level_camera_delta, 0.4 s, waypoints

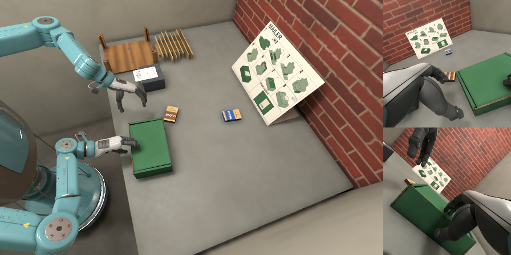R -216 772 338, 53 84 12, 81 -55 19, 49, tips 15 15 124, 21 78 126, 3 79 125. L -216 707 504, 13 93 -34, -93 -1 -37, 79, tips 15 1 124, 21 -93 125, 5 -94 125. Base. Camera 1617, 4 87 50, 100 -5 0

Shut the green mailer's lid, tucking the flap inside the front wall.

R500479500500500500498t500500500i500500500m501499500 L480498547514498487494t500495500i500503500m500502500 B500500500
